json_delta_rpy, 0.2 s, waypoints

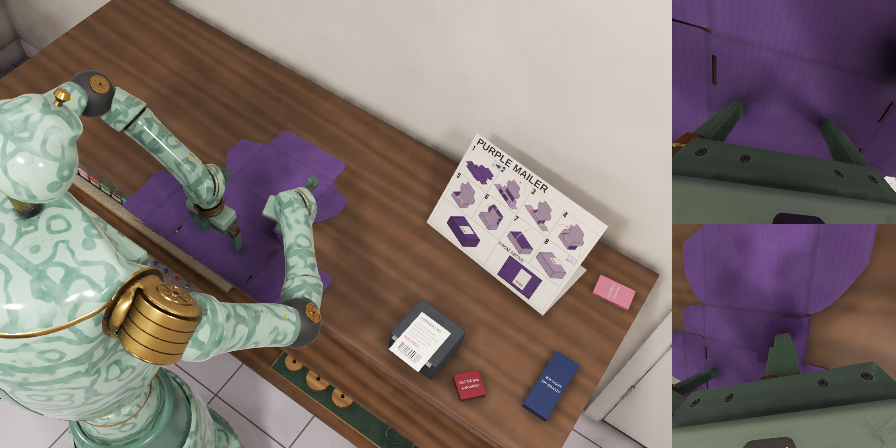R 522 -70 41, 26 39 -88, 33 -89 -30, 0. L 411 43 15, 5 0 -100, 3 -100 0, 108. Base. Camera -211 -731 1493, 46 32 -83, 59 -80 2

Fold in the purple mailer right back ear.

{"right": {"position": {"x": -0.2, "y": 8.3, "z": -17.3}, "rotation": {"roll": -3.3, "pitch": -1.8, "yaw": 3.1}}, "left": {"position": {"x": -0.6, "y": 0.4, "z": -9.2}, "rotation": {"roll": 0.0, "pitch": 0.0, "yaw": -0.1}}}
